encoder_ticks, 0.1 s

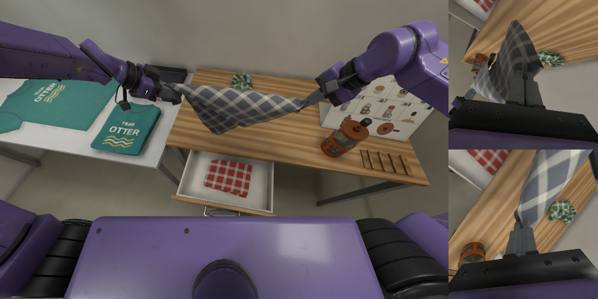R joints 144 75 52 119 84 86 -117, 477 -267 1169, 31 29 -91, 67 61 42, 3. L joints 164 18 1 114 -151 46 67, 517 163 1163, 31 -64 -70, 90 44 0, 6. Torso joints 824. Base. Head 0 62. Camera 115 1 1522, 47 0 -88, 0 -100 0
3686,2900,2640,3398,3006,3025,714,3,3912,2247,2058,3347,335,2574,2811,6,824,0,0,2048,2049,2754

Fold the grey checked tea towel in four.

3635,2815,2660,3340,3067,2958,707,0,3924,2256,2018,3346,333,2581,2807,0,824,-10,0,2025,2049,2754
